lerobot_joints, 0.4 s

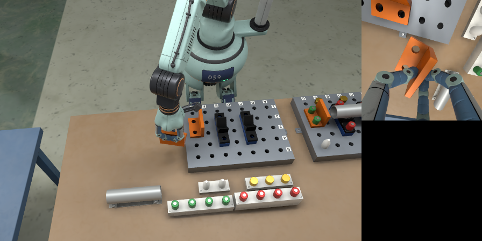R joints 27 28 94 3 51 -12, 461 -240 153, 0 -2 -100, 96 -29 1, 6, tips 0 -15 146, 6 7 144, -5 7 144. Torso joints 282. Base. Camera 989 -241 961, -59 4 -81, 11 99 -3
{"j1.pos": 26.8, "j2.pos": 28.4, "j3.pos": 93.9, "j4.pos": 3.4, "j5.pos": 50.6, "j6.pos": -12.1, "grip.pos": 4, "thumb_x.pos": 0.0, "thumb_y.pos": -14.9, "thumb_z.pos": 146.2, "index_x.pos": 5.5, "index_y.pos": 7.0, "index_z.pos": 143.9, "middle_x.pos": -5.2, "middle_y.pos": 7.0, "middle_z.pos": 143.6, "t1.pos": 282.1, "forward.pos": 0.0, "left.pos": 0.0, "turn_left.pos": 0.0}

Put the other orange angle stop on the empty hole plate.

{"j1.pos": 15.9, "j2.pos": 26.3, "j3.pos": 95.0, "j4.pos": 1.9, "j5.pos": 51.1, "j6.pos": -4.5, "grip.pos": 10, "thumb_x.pos": 0.0, "thumb_y.pos": 9.8, "thumb_z.pos": 130.8, "index_x.pos": -16.2, "index_y.pos": -9.1, "index_z.pos": 125.0, "middle_x.pos": 15.6, "middle_y.pos": -9.2, "middle_z.pos": 125.7, "t1.pos": 282.2, "forward.pos": 0.0, "left.pos": -0.2, "turn_left.pos": 0.0}
